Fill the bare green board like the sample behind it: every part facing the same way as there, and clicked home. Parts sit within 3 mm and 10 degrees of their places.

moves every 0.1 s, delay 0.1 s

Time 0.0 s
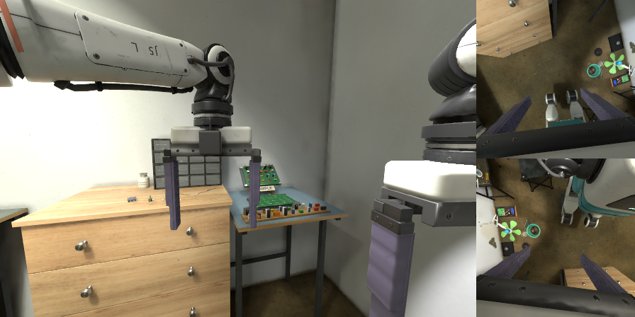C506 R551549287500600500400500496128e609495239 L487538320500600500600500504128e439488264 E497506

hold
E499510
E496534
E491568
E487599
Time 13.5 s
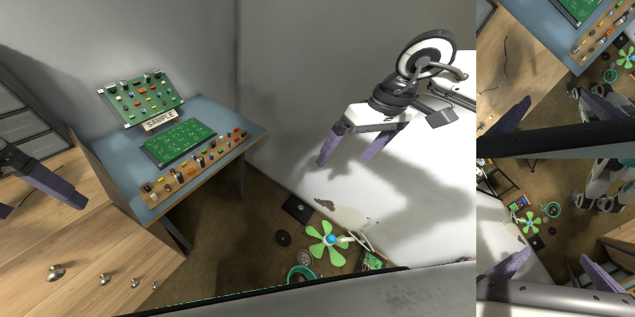C549 R572589325500600500401500486128e626538275 L402577283500600500599500514128e361534231 E492549

B560498463
B556498466
B552498468
B547499471
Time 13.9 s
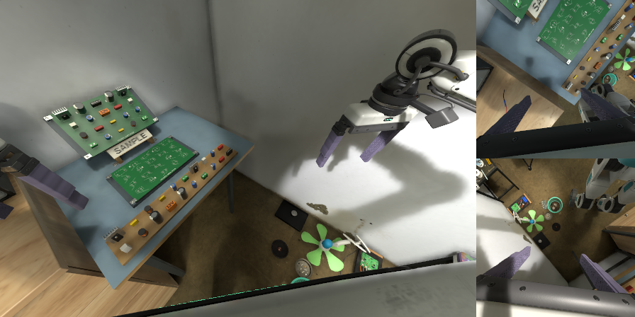C549 R572589325500600500401500486128e626538274 L402577283500600500599500514128e361534230 E492549

R500500500 B541499474
B535500478
B529500482
L499500498 B522500486
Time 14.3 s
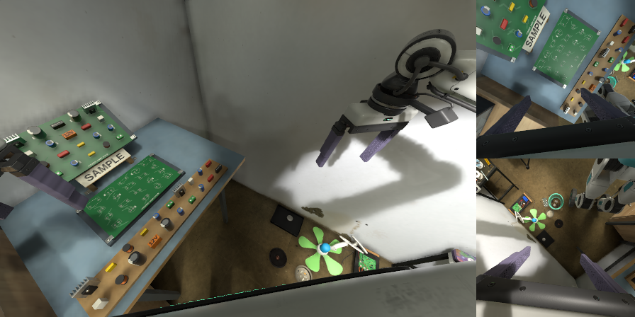C549 R572589325499600500401499486128e625538274 L402577283500600500599500514128e361534228 E492549

B515499490
B509500494
B503500500
R499500500 L500500500 B500500509
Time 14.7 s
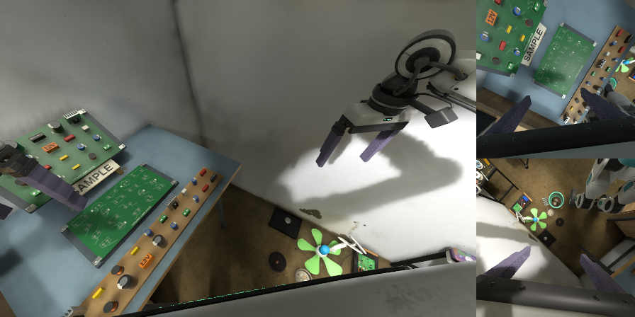C549 R572589325499600500401499486128e625538274 L401577283500600500599500514128e361534225 E492549

B500500520
B500500531
R499500501 L499500500 B500500541
L499500499 B500500550
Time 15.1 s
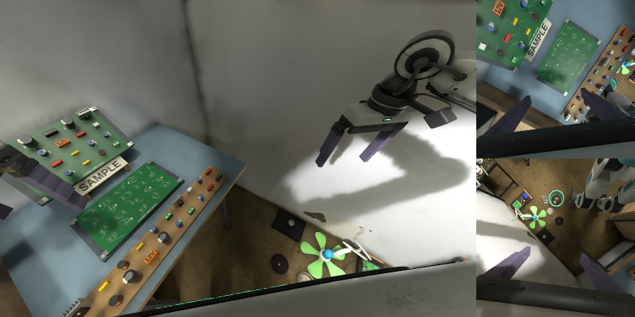C549 R572589325499600500401500486128e624538276 L401577283500600500599500514128e361534222 E492549

L499500499500499500500 B500500559
B500500566
R499500500 B501500571
B501500575
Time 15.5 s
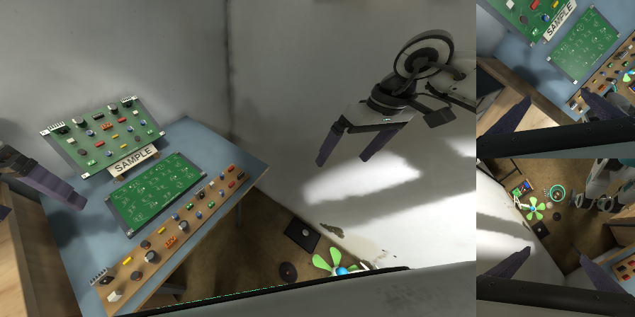C549 R572589326500600500401500486128e623538278 L401577283500600500599500515128e361534221 E492549

B500500577
R500500500 L500500499 B500500578
B500500576
B500500573
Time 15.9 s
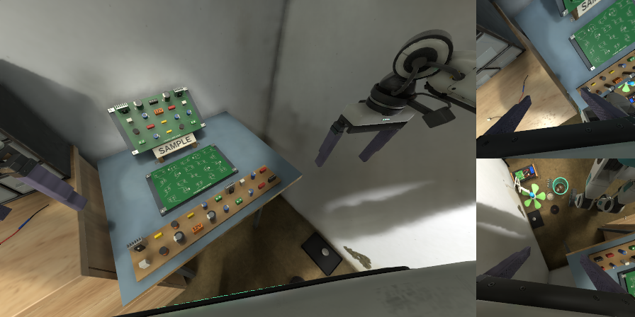C549 R572589326500600500401500486128e623538278 L401577283500600500599500515128e361534221 E492549

B500500568
B500500562
B500500554
B500500545
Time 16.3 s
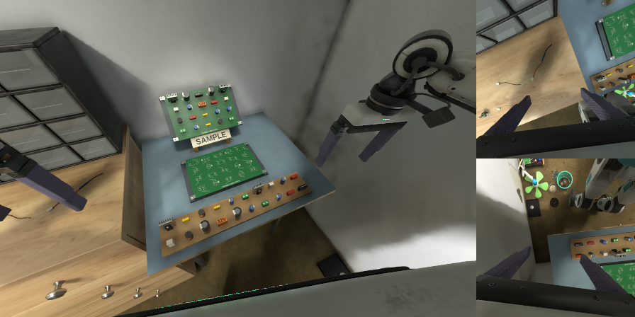C549 R572589326500600500401500486128e624538277 L401577283500600500599500515128e361534222 E492549

R501500500 L501500501 B500500535
R501500500500500500500 B500500524
R501500500 B500500512
R501500499 L501500501
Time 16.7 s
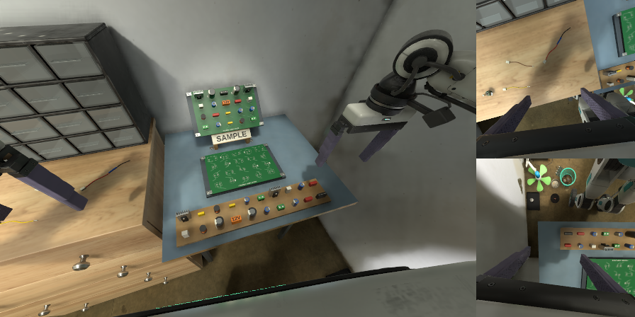C549 R572589326500600500401500486128e625538274 L401577283500600500599500515128e361534225 E492549

L501500501500501500500
L500500500
hold
hold
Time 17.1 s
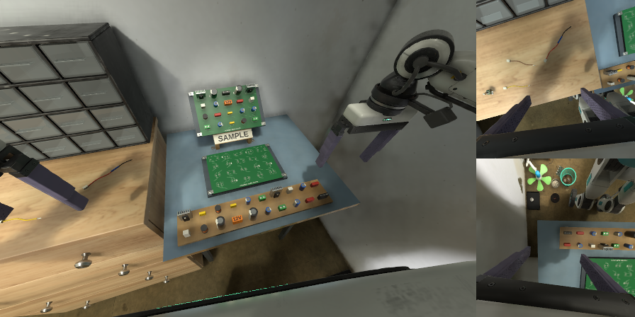C549 R572589325500600500401500486128e625538274 L401577283500600500599500514128e361535225 E492549

hold
R498501496500499500500
R495504491500497500500
R492512485500496500500
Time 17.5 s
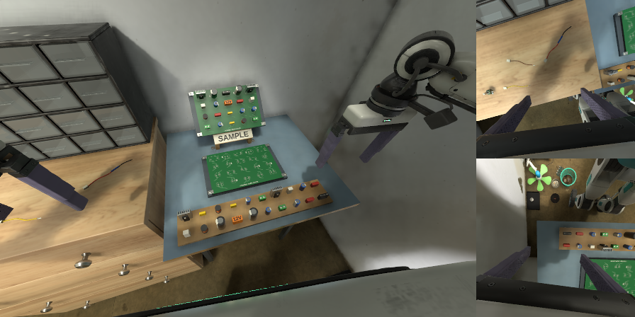C549 R571590323500600500401500484128e625538273 L401577283500600500599500514128e361535225 E492549

R490520481500497500460
R489527479500497500460
R489532479500497500460
R491532483500497500500
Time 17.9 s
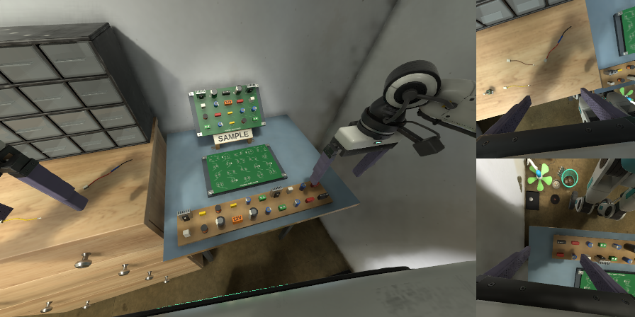C549 R567601315500600500402500479111e627540270 L401577283500600500599500514128e361535225 E492549

R494528488500497500460
R497520494500497500460
R498513498500497500467
R499506499
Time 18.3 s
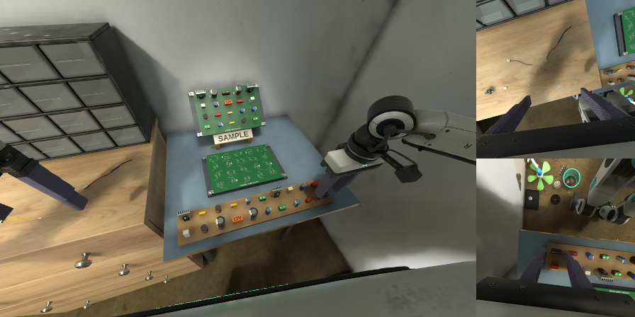C549 R565611311501600500403501474038e627543270 L401577283500600500599500514128e361535225 E492549

R500501500500499501500
hold
hold
R500506500
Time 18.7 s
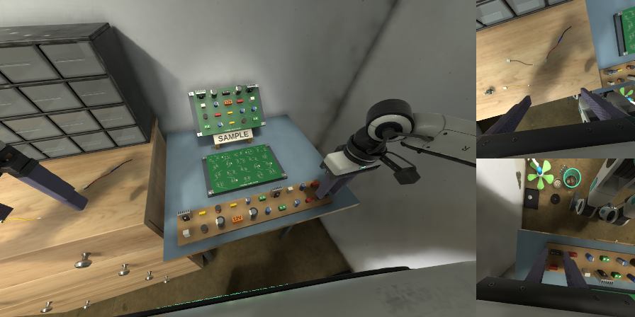C549 R565611311500600500404500473038e627542269 L401577283500600500599500514128e361534225 E492549

R500512500
R500513500
R500511500500500500462
R500507500
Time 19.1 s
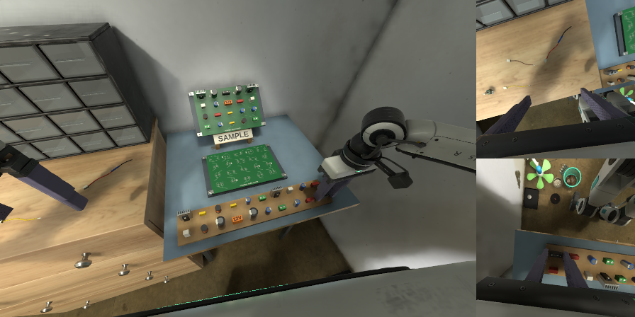C549 R565616311500600500404500474038e627544269 L401577283500600500599500514128e361534225 E492549

hold
hold
R500500500
hold
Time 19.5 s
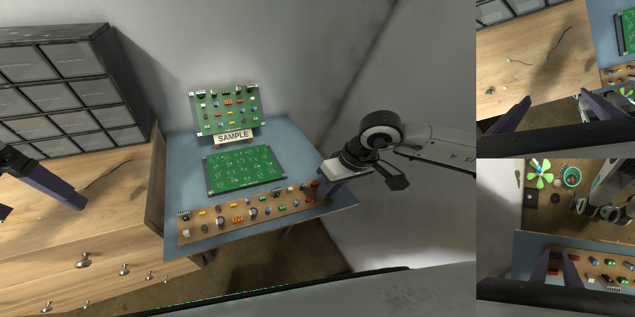C549 R565617311500600500404500474029e627544269 L401577283500600500599500514128e361535225 E492549

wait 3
R500493500
R498485501500504500500
R491480507500522500500
R481479513499541500500
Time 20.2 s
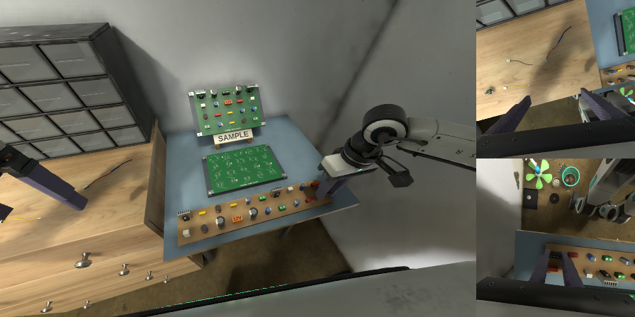C549 R563611313500600501401500488029e626543271 L401577283500600500599500514128e361535225 E492549

R470483520499549500500e476502537
R462488526500551500500e470502542
R459492529501552500500
R458495528501552500500
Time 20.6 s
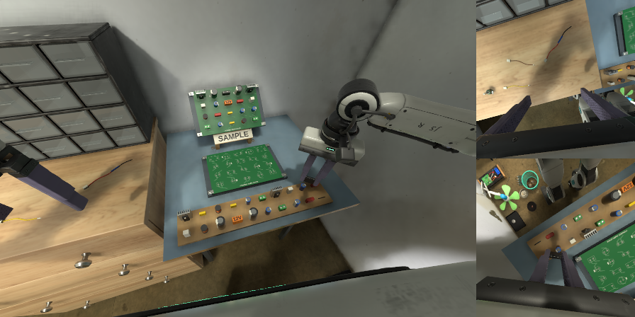C549 R548605323500600500420501560029e614545288 L401577283500600500599500514128e361534225 E492549

R458497528501552500500
R458499529501552500500
R458500529501552501500
R458500529501551501500
